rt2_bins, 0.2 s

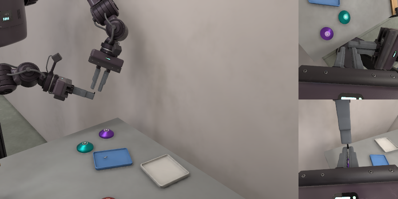R 480 -158 151, 89 26 -37, 35 -91 21, 3. L 500 -143 180, -28 -31 -91, -89 -27 36, 15. Camera 734 -952 514, -5 91 -41, 99 9 6

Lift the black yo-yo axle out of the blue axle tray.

0 128 128 128 128 128 128 255 127 127 125 127 130 128 220
